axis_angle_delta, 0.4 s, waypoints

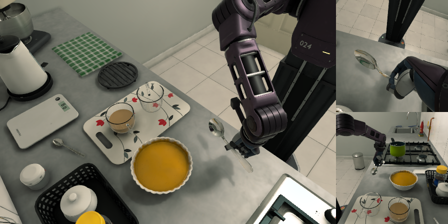R 503 -10 979, 44 -40 -80, -79 25 -56, 0, tips 14 34 89, 16 42 90, 6 38 53, -9 35 47, -18 35 43. Camera 842 118 1539, -43 -49 -76, -73 69 -4

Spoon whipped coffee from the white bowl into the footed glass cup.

position: 11.0 -2.2 7.5; rotation: 0.73 -0.68 -0.08 21.2; gripper: 0.0; thumb: 0.5 2.2 -1.6; index: 0.5 -1.9 -1.6; middle: 0.0 0.0 0.0; ring: 0.0 0.0 0.0; little: 0.0 0.0 0.0
